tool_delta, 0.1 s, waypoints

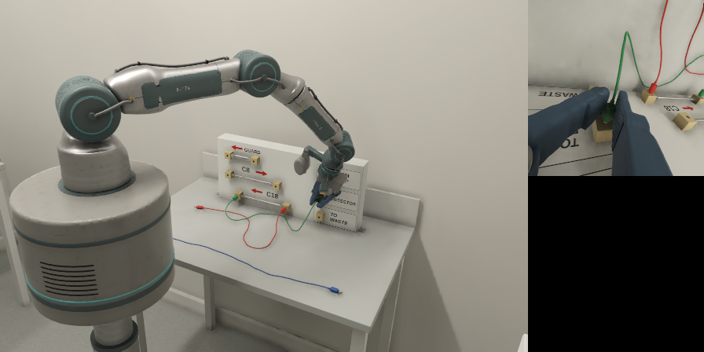R 183 703 1373, -22 92 33, -82 -36 45, 11. Base. Camera 1615, 1 41 91, 100 -2 0

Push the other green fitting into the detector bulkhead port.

R491500502500501500489 B500500500
